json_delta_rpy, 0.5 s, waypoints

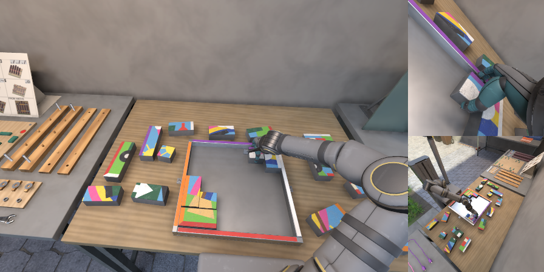R 553 -12 35, 1 0 -100, 100 -2 1, 54, tips 12 6 104, 18 72 105, 3 73 105. Base. Camera 21 164 669, 70 5 -71, 7 -100 0

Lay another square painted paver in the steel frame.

{"arm": {"position": {"x": 0.8, "y": -0.5, "z": 12.1}, "rotation": {"roll": 0.0, "pitch": -8.7, "yaw": 0.0}, "grip": 0.84, "thumb": {"thumb_x": 0.1, "thumb_y": -7.1, "thumb_z": 0.0}, "index": {"index_x": 0.0, "index_y": 6.7, "index_z": 0.0}, "middle": {"middle_x": 0.0, "middle_y": 6.7, "middle_z": 0.0}}, "base": {"forward": 0.1, "left": -0.7, "turn_left": 0.0}}
